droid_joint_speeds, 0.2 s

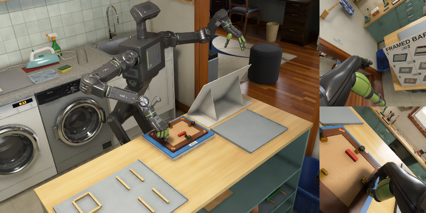R joints 47 93 -70 120 48 -44 55, 402 -420 61, -1 -1 -100, 99 -13 -1, 7, tips 14 32 124, 15 65 125, 6 44 68, -10 40 61, -21 40 55. L joints 75 56 -35 101 65 -102 29, 508 338 330, 0 0 -100, -100 0 0, 96, tips 15 12 123, 21 -106 124, 4 -106 125, -13 -107 122, -28 -104 102. Torso joints 462. Base. Camera 1162 -1570 1061, -48 72 -50, 85 52 -6

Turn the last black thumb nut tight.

[0.04, -0.43, 0.12, 0.23, -0.67, -1.58, 1.93, 1.00, 0.000, 0.000, 0.000, 0.000, 0.000, 0.000, 0.000, 0.000, -0.012, 0.000, 0.002, -0.007, -0.002, 0.004, -0.008, 0.00, 0.00, 0.00, -0.01, 0.00, 0.00, 0.00, 0.00, 0.000, 0.000, 0.000, 0.000, 0.000, 0.000, 0.000, 0.000, 0.000, 0.000, 0.000, 0.000, 0.000, 0.000, 0.000, 0.000, 0.000, 0.000, 0.00]
